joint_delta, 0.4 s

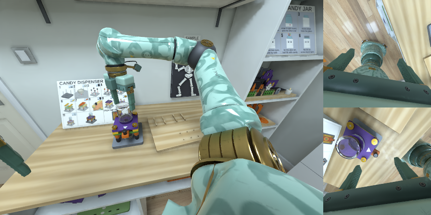R joints 149 56 -124 100 155 -115 167, 473 -331 257, -1 1 -100, -100 3 1, 84. L joints 140 15 -100 98 161 -105 111, 412 18 285, 0 0 -100, 0 -100 0, 110. Torso joints 262. Base. Head -60 32. Camera 144 -77 479, 43 -73 -53, -86 -51 0

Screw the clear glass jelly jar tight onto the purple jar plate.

done
